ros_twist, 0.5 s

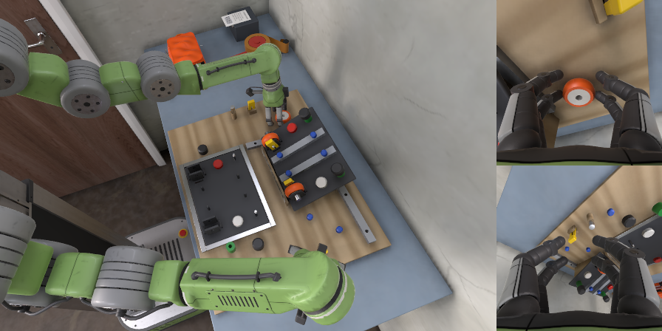R 537 -325 177, 21 23 -95, -74 67 0, 40, tips 18 -28 146, 18 28 146, -18 28 146, -18 -28 147. L 681 198 37, 12 -7 -99, 52 85 0, 48, tips 18 32 146, 18 -32 146, -18 -34 147, -18 34 147. Base. Camera 409 -405 856, 11 48 -87, 93 -35 -8

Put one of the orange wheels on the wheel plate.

right_twist: {linear: {x: 0.000, y: 0.000, z: 0.000}, angular: {x: 0.00, y: 0.00, z: 0.00}}
right_gripper: {position: 0.040}
right_thumb: {thumb_x: 0.000, thumb_y: 0.000, thumb_z: 0.000}
right_index: {index_x: 0.000, index_y: 0.000, index_z: 0.000}
right_middle: {middle_x: 0.000, middle_y: 0.000, middle_z: 0.000}
right_ring: {ring_x: 0.000, ring_y: 0.000, ring_z: 0.000}
left_twist: {linear: {x: 0.001, y: 0.000, z: 0.044}, angular: {x: 0.00, y: 0.00, z: 0.00}}
left_gripper: {position: 0.048}
left_thumb: {thumb_x: 0.000, thumb_y: 0.000, thumb_z: 0.000}
left_index: {index_x: 0.000, index_y: 0.000, index_z: 0.000}
left_middle: {middle_x: 0.000, middle_y: 0.005, middle_z: -0.001}
left_ring: {ring_x: 0.000, ring_y: -0.006, ring_z: -0.002}
cmd_vel: {linear: {x: 0.000, y: 0.000}, angular: {z: 0.000}}
